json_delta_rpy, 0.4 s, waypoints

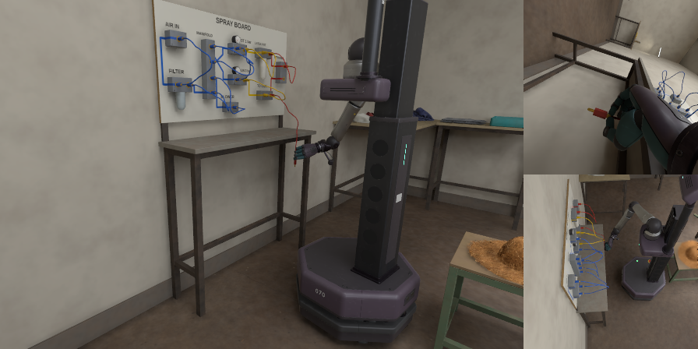R 481 -89 642, 85 36 -39, -37 93 5, 0, tips 17 35 106, 19 53 108, 7 43 73, -10 40 64, -21 39 58. Base. Camera -649 1198 996, 71 -66 -25, -68 -74 2

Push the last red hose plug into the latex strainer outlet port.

{"arm": {"position": {"x": -10.5, "y": -0.4, "z": 8.6}, "rotation": {"roll": -0.1, "pitch": 0.1, "yaw": 0.0}, "thumb": {"thumb_x": 1.0, "thumb_y": 4.9, "thumb_z": -2.0}, "index": {"index_x": 1.1, "index_y": -5.2, "index_z": -2.0}, "middle": {"middle_x": 0.0, "middle_y": 0.0, "middle_z": -3.0}, "ring": {"ring_x": 0.0, "ring_y": 0.9, "ring_z": -2.9}, "little": {"little_x": -0.1, "little_y": 1.0, "little_z": -2.7}}}
